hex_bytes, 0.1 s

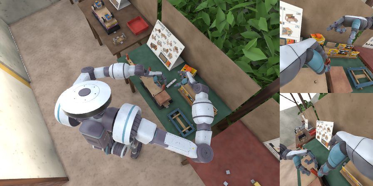R 201 1334 725, -73 64 24, 31 -1 95, 79, tips 21 -10 153, 22 125 154, 8 54 93. L 78 1425 721, 44 65 -62, -80 -3 -59, 14, tips 21 -34 153, 23 -83 154, 9 -54 88. Base. Camera 1574, -8 91 41, 100 9 0

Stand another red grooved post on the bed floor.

80080080080080080054A8008008008008008008008008008337FB764800800800D8880080080080080080080080E80B800800800
